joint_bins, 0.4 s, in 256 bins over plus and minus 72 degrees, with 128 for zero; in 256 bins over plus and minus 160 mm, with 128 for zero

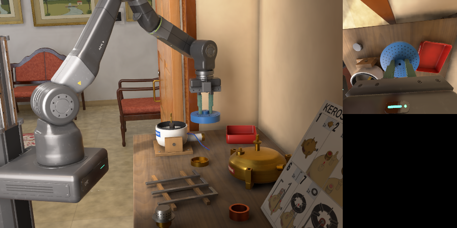R joints -48 44 77 0 59 -58, 473 365 961, 0 -1 -100, 96 29 0, 27. Torso joints 489. Base. Camera 665 -1117 1325, -21 95 -24, 98 20 -4

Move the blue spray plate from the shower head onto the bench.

128 138 131 128 115 128 1 128 128 128 128
